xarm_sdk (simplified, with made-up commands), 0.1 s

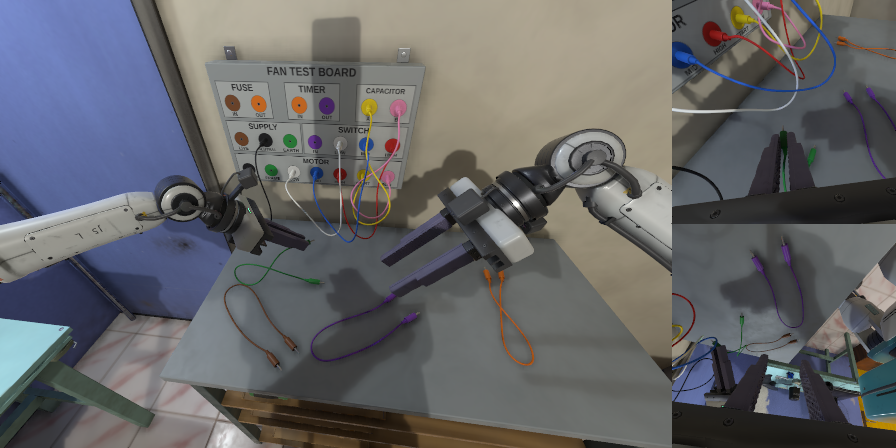R 402 -93 196, -6 71 -70, -100 -9 0, 49. L 563 83 107, 35 -61 -71, -87 -49 0, 11. Base. Head 0 40. Camera 155 0 503, 77 0 -64, 0 -100 0
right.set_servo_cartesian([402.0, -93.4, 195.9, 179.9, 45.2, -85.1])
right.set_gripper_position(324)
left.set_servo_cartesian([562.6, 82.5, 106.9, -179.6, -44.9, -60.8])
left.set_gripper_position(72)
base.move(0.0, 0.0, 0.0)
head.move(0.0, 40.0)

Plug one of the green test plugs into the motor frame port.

right.set_servo_cartesian([401.9, -93.4, 195.8, 179.9, 45.1, -85.1])
left.set_servo_cartesian([534.7, 108.6, 152.9, -180.1, -45.7, -61.1])
left.set_gripper_position(0)
base.move(0.1, 0.0, 0.0)
